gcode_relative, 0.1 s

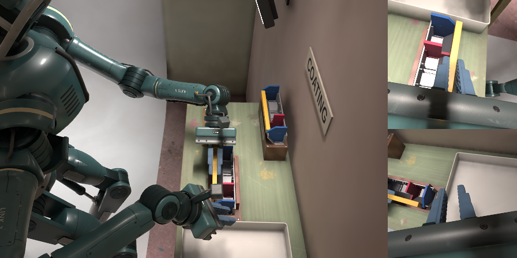R 451 -383 155, 71 12 -69, 17 -99 0, 19. L 473 -200 85, -19 -70 -68, -96 27 -1, 11. Base. Camera 295 -783 891, 14 68 -72, 98 -22 -1

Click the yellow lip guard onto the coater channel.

T2 G91 G1 X0.1 Y-0.9 Z-5.1 A0.4 B-0.1 C0.5 S0.5
